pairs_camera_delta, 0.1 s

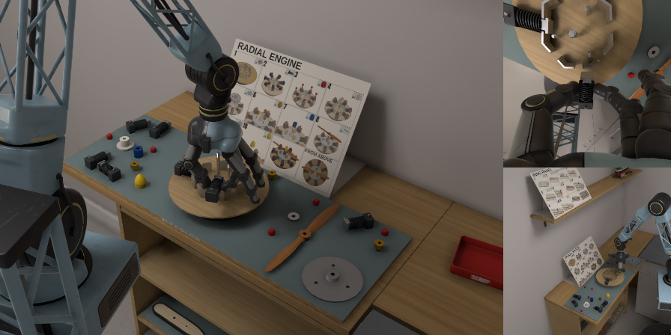R -79 33 1345, 0 81 58, 97 14 -19, 21, tips 0 -24 175, 30 94 176, 0 20 178, -30 96 176. Base. Camera 1844, 1 -81 -59

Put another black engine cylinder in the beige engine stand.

position x=-13 y=-1 z=+14 rotation rx=+0.0 ry=-1.1 rz=-0.2 grip=-15 thumb thumb_x=+0 thumb_y=+13 thumb_z=-5 index index_x=+0 index_y=+1 index_z=+0 middle middle_x=+0 middle_y=-19 middle_z=-8 ring ring_x=+0 ring_y=+0 ring_z=+0 | base forward=+0 left=+0 turn_left=+0.0
